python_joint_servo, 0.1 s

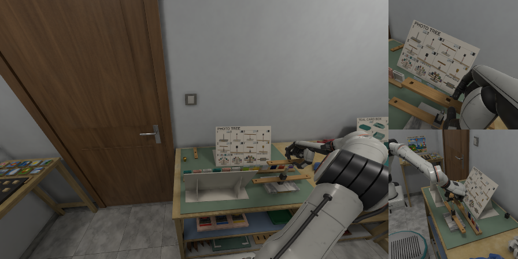R joints 60 36 72 18 83 -93, 514 -466 205, 0 28 -96, 100 0 0, 10, tips 25 44 155, 25 85 157, 9 65 89, -14 61 79, -31 59 72. Torso joints 527. Base. Camera 30 145 775, 84 -8 -53, -9 -100 0
arm.servo_j([1.049, 0.628, 1.257, 0.322, 1.452, -1.625])
arm.gripper.move(0.010)
arm.move_thumb(0.025, 0.044, 0.155)
arm.move_index(0.025, 0.085, 0.157)
arm.move_middle(0.009, 0.065, 0.089)
arm.move_ring(-0.014, 0.061, 0.079)
arm.move_little(-0.031, 0.059, 0.072)
torso.move(0.527)
base.move(0.000, 0.000, 0.000)

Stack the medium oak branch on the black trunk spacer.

arm.servo_j([1.051, 0.634, 1.258, 0.321, 1.443, -1.625])
arm.gripper.move(0.000)
arm.move_thumb(0.027, 0.060, 0.148)
arm.move_index(0.028, 0.070, 0.149)
arm.move_little(-0.030, 0.059, 0.072)
